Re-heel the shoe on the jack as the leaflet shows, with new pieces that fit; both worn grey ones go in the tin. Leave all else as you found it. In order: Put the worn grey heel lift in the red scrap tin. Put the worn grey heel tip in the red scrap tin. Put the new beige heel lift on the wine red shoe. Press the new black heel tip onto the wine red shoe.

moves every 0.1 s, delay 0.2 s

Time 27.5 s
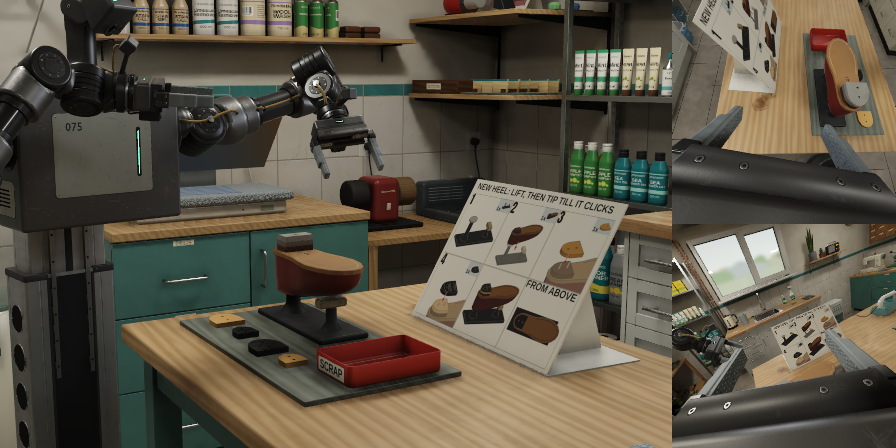C509 R446507655599507516515510402110e355538599 L509548729530573439406510467110e490506832

hold
B500500506
B500500520
L500500501 B500500538
B500500552
R502500503 L501500503 B500500560
L500500502 B500500559
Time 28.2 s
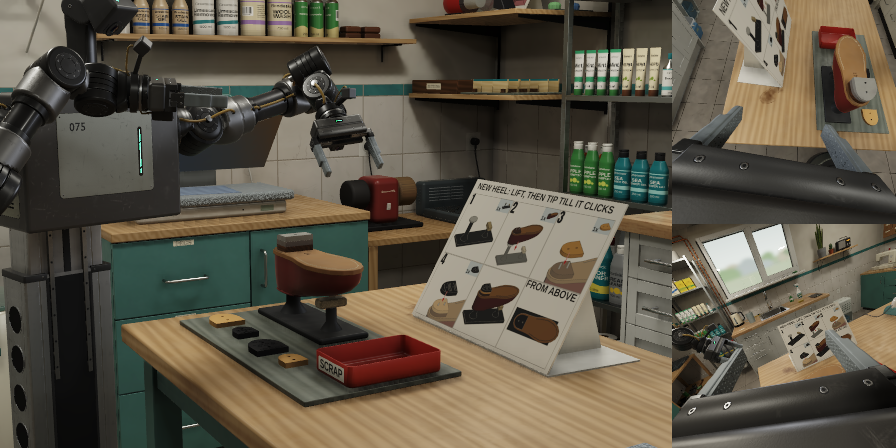C509 R454507663597507525525510404110e369538599 L509548744535573442410510458110e481506845

B500500550
B500500536
R498499498 B500500518
L500500498
R499500497 L500500497
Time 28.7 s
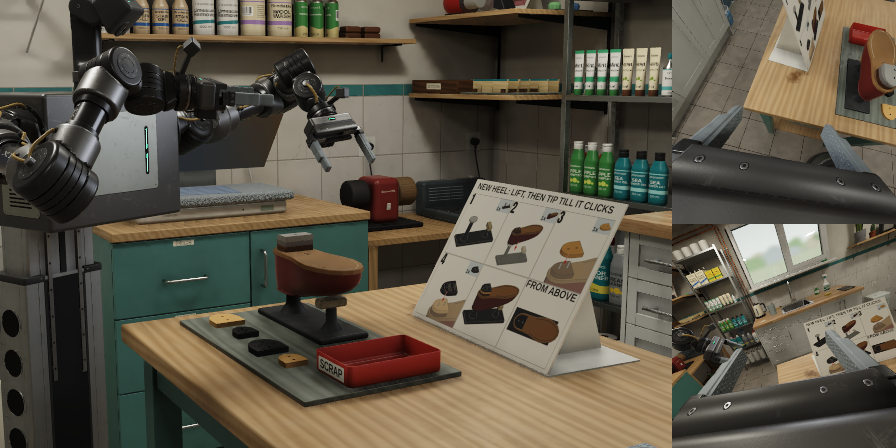C509 R466507680591507540540510409110e392538603 L507548769544573448418510444110e463507863

hold
hold
hold
R502507501499499502476
R504515502497499504500
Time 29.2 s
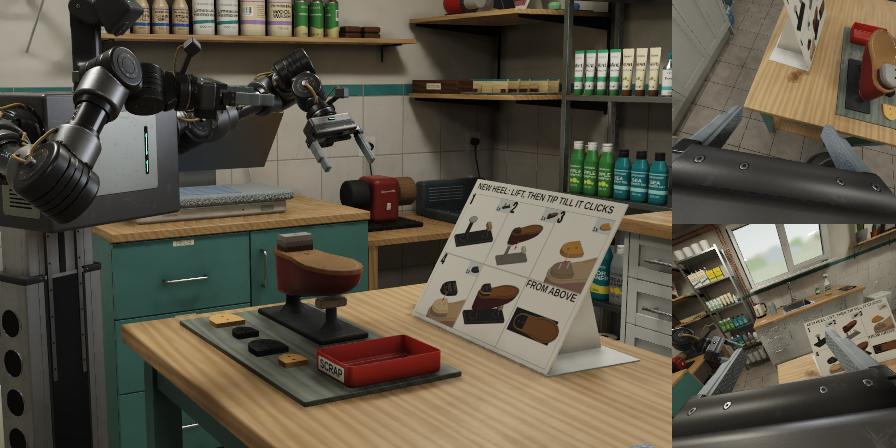C509 R466507679591507540539510409110e392538603 L507548768544573448418510444110e463506862

R507527503495498506500
R509536504493497508500
R511546504492497511500
R512551505491496513500
R513554505491496513500
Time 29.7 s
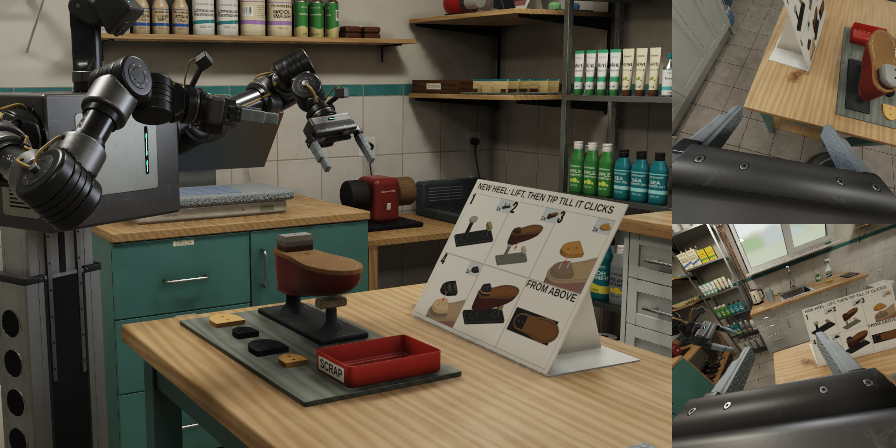C509 R469521681588521542542506409086e393542604 L507548768544573448418510444110e463506862

R513555505491496513500
R513554505491497512500
R513553505491496511500e508506510
R511549505492497511500e506500505
R509542503493497509500
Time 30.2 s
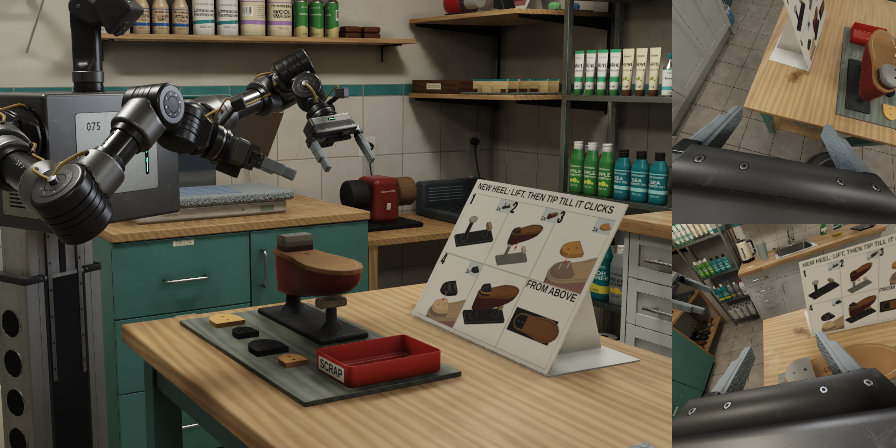C509 R476548683578545543547502412086e396548609 L507548768544573448418510444110e463506862

R507531502495498507500
R505522502496499505500
R502511501
hold
hold
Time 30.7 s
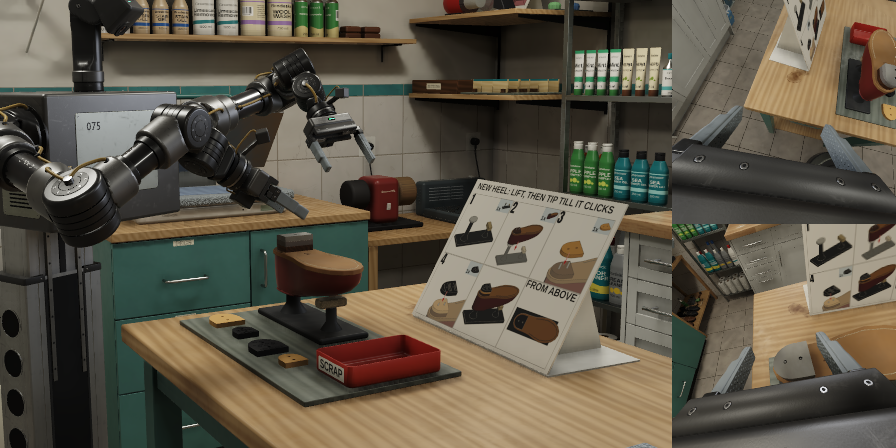C509 R479563685571557541549500413086e399549611 L507548768544573448418510444110e463506862

R500500500
hold
R500500500
hold
hold
R500506499
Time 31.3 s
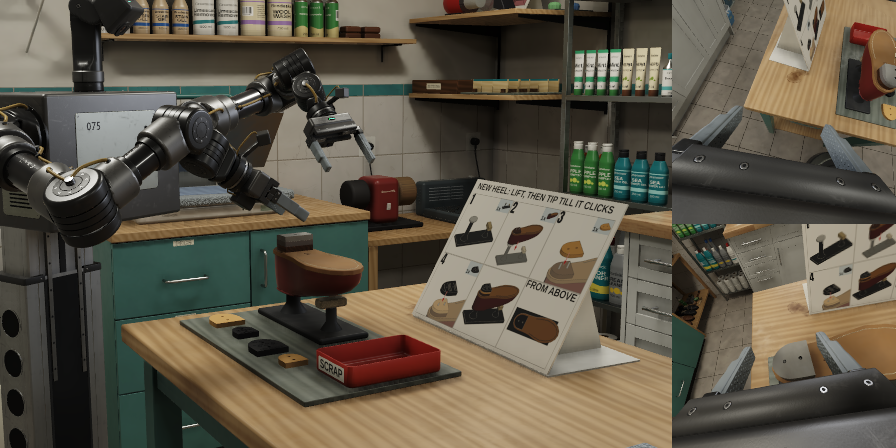C509 R479563685571557540549500413086e399549611 L507548768544573448418510444110e463506862

R500513499
R500519499500499500500
R499521498
R499521498
R499518498
R500510499
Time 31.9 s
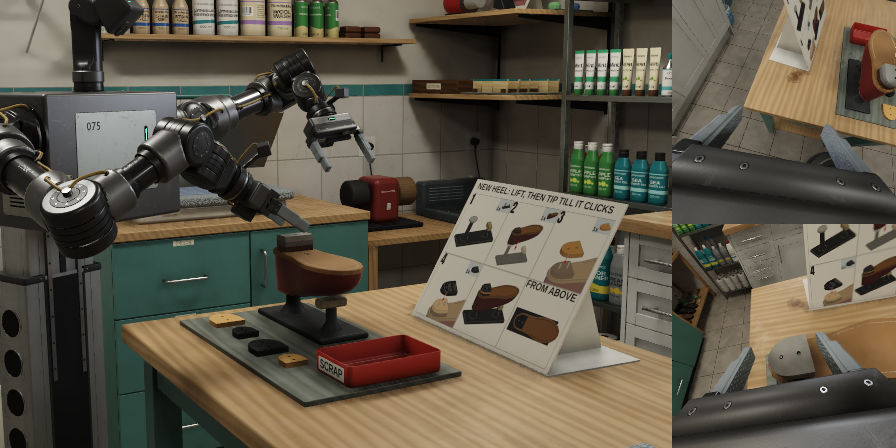C509 R479571684571557541550500414086e396557611 L507548768544573448418510444110e463506862

hold
hold
R500500500500500500466
hold
hold
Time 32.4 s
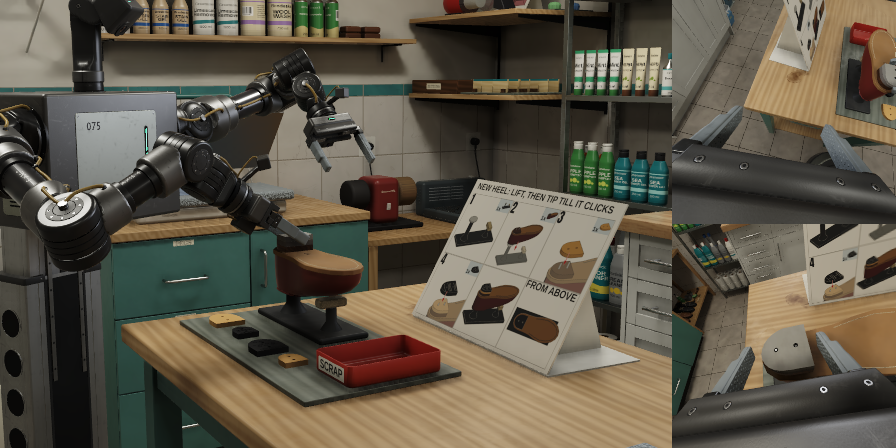C509 R479574684571557541550500413086e395559611 L507548768544573448418510444110e463506862

hold
hold
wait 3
R500493500
R500487500
R500481499
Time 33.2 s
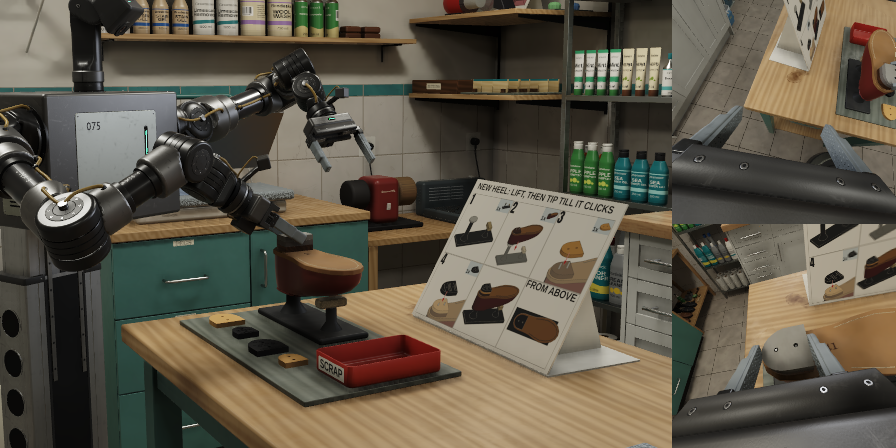C509 R479574684571557541550500414063e395559611 L507548768544573448418510444110e463506862

R502479495500502500500
R508482482500506501500
R515490467500511502500
R522496454500515502500
R524499448500517502500
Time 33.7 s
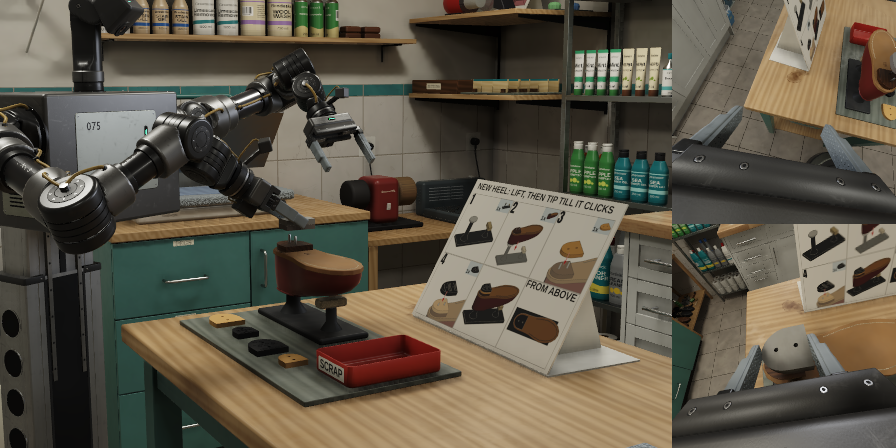C509 R483566677573558536543501410063e397550610 L507548768544573448418510444110e463506862

R525500446500518503500
R525500445499518503500
R525501445499518503500
R524501445499518502500
R524503445500518502500
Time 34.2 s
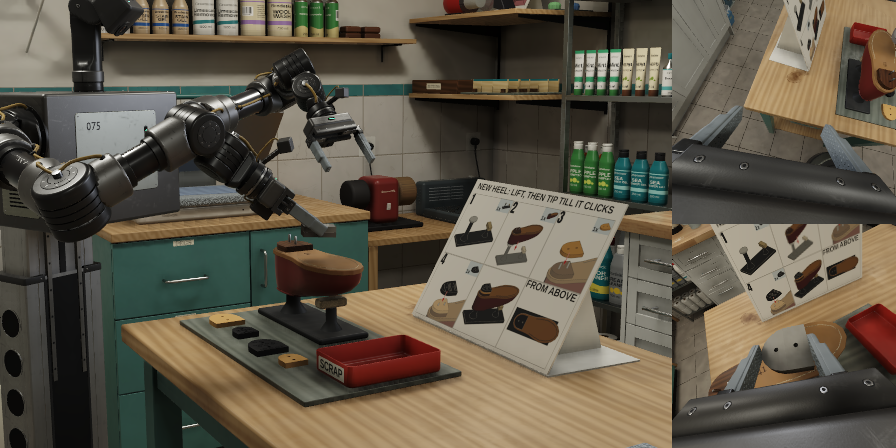C509 R495565651577562513516502401063e396545607 L507548768544573448418510444110e463506862

R524505445500519502500
R524510446500518502500
R522517448499518502500
R521523451499517502500
R520528453499516502500
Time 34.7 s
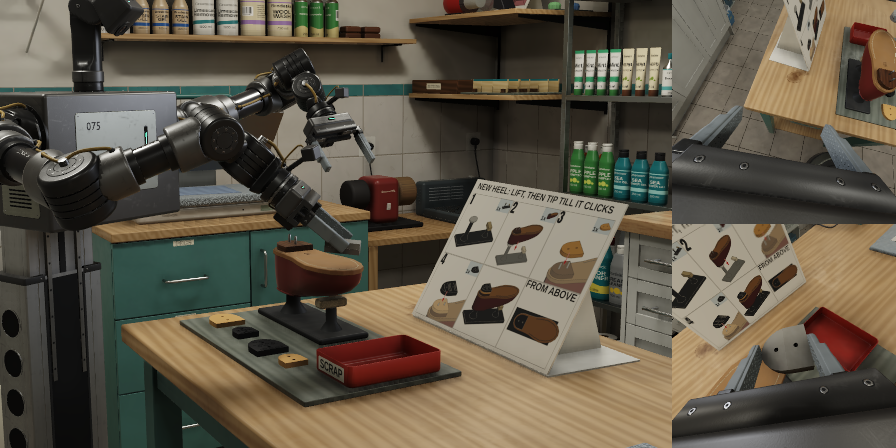C509 R507570624575565490485502401063e399542609 L507548768544573448418510444110e463506862

R519534456499514502500
R517538461499513502500
R513539467499511501500
R510536474500509501500
R507529482500507500500
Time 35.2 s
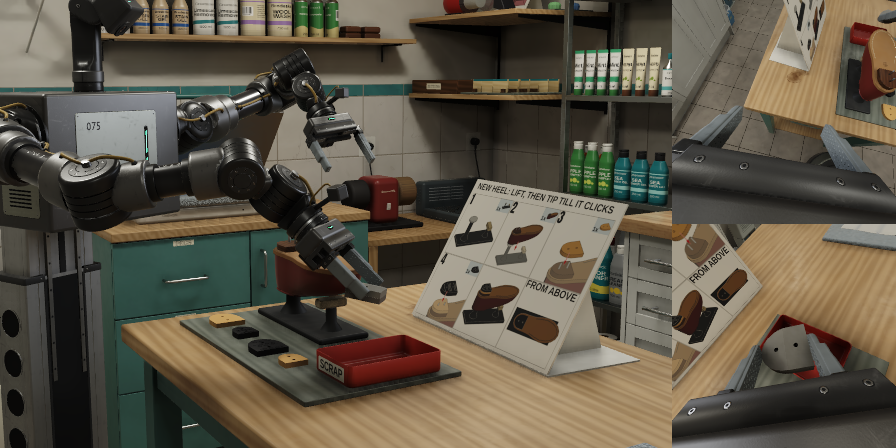C509 R515586603568568473462500407063e405544616 L507548768544573448418510444110e463506862

R505520489
R503511495499502500500
hold
hold
hold
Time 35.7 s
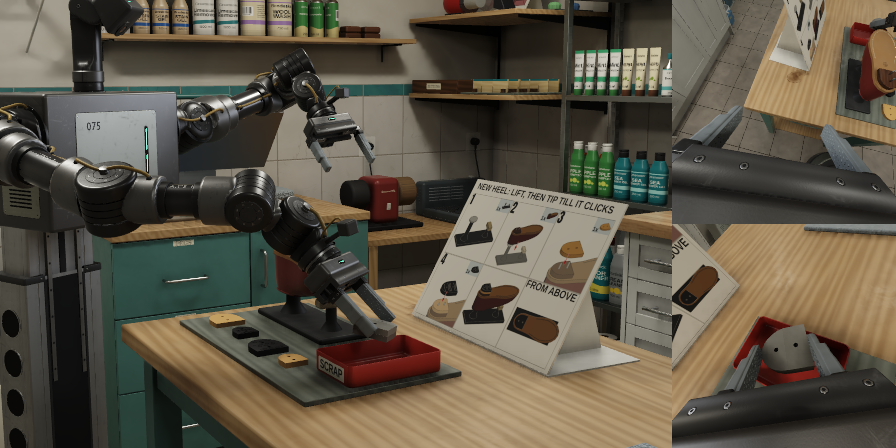C509 R518595598566568468456500410063e408547620 L507548768544573448418510444110e463506862

hold
hold
R500500501
hold
R500500501
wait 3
R500507500
R500515499
R500522499
R501524498
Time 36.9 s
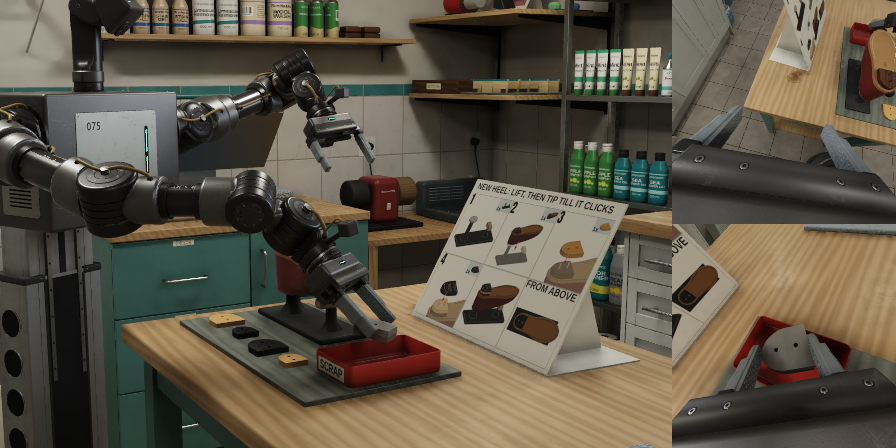C509 R518597598566568468456500410063e408548621 L507548768544573448418510444110e463506862

R501523499
R500520499500500500510
R500512500500500500507
hold
hold
